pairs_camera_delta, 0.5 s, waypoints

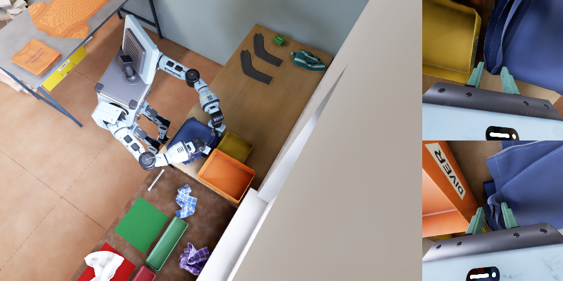R -40 61 1765, 20 17 96, -84 -47 26, 38. L 39 -51 1811, 2 47 88, -86 -44 25, 38. Base. Camera 1725, -3 -39 -92

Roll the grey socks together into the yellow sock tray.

R: position x=-4 y=-25 z=-61 rotation rx=-0.2 ry=+1.7 rz=+1.8 grip=+7 | L: position x=+0 y=-29 z=-59 rotation rx=-0.3 ry=+2.0 rz=+1.3 grip=+7 | base forward=+0 left=+0 turn_left=+0.0
